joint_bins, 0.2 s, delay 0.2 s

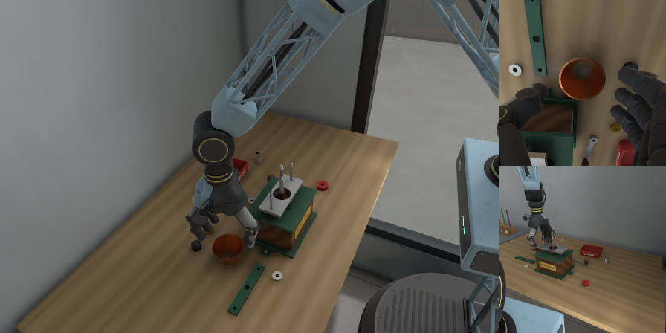R joints -21 37 4 104 -4 39 33, 668 263 94, 1 0 -100, 99 -12 1, 94, tips 0 -61 176, 30 55 178, 0 56 178, -30 55 178. Torso joints 481. Camera 366 763 767, 32 -70 -63, -93 -37 -6

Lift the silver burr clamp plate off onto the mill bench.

133 112 128 137 130 136 122 153 128 128 128 128 128 128 128 128 128 128 128 128 128
